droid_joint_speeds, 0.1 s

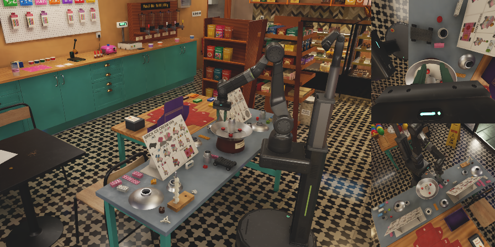R joints -7 20 103 -1 58 103, 442 -21 296, 0 -2 -100, 100 -10 0, 34. Torso joints 531. Base. Camera 130 1826 1093, 26 -87 -41, -96 -29 0

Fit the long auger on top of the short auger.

[-0.63, 0.16, -0.20, 0.00, 0.04, 0.63, 0.69, 0.000, 0.000, 0.000, 0.00]
